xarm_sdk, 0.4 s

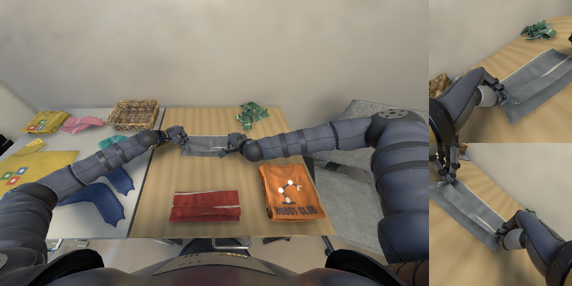R 535 -75 837, 17 9 -98, 96 20 19, 0, tips 15 40 125, 22 51 126, 4 50 126, -13 50 122, -29 53 110. L 577 144 837, 12 -30 -95, -96 21 -18, 0, tips 13 -43 124, 22 -51 126, 4 -53 125, -13 -52 123, -29 -53 110. Base. Head 0 52. Camera 125 0 1407, 61 0 -79, 0 -100 0
right.set_servo_cartesian([534.6, -75.0, 837.1, 169.2, -3.0, 102.4])
right.set_gripper_position(0)
right.move_thumb(14.6, 40.4, 124.8)
right.move_index(21.6, 50.7, 125.7)
right.move_middle(4.0, 50.0, 125.5)
right.move_ring(-12.6, 50.3, 121.8)
right.move_little(-28.6, 53.0, 109.8)
left.set_servo_cartesian([576.7, 143.8, 836.6, -169.0, -15.0, -105.5])
left.set_gripper_position(0)
left.move_thumb(13.4, -43.0, 124.3)
left.move_index(22.1, -51.5, 125.7)
left.move_middle(4.1, -53.2, 125.1)
left.move_ring(-12.8, -51.7, 122.5)
left.move_little(-28.8, -52.7, 109.9)
base.move(0.0, 0.0, 0.0)
head.move(0.1, 52.1)

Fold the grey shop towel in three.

right.set_servo_cartesian([528.6, -76.0, 836.0, 171.1, -3.0, 102.2])
right.set_gripper_position(284)
right.move_thumb(15.0, 23.2, 124.3)
right.move_index(20.8, 70.2, 125.2)
right.move_middle(4.1, 70.2, 124.8)
right.move_ring(-12.6, 70.3, 121.7)
right.move_little(-28.0, 72.1, 109.5)
left.set_servo_cartesian([571.0, 143.7, 835.2, -171.2, -12.7, -104.5])
left.set_gripper_position(297)
left.move_thumb(15.2, -23.4, 124.5)
left.move_index(21.0, -70.9, 125.3)
left.move_middle(3.9, -70.4, 125.2)
left.move_ring(-12.3, -70.1, 121.2)
left.move_little(-27.3, -72.3, 109.7)
base.move(0.2, 0.0, 0.0)
head.move(0.0, 52.0)
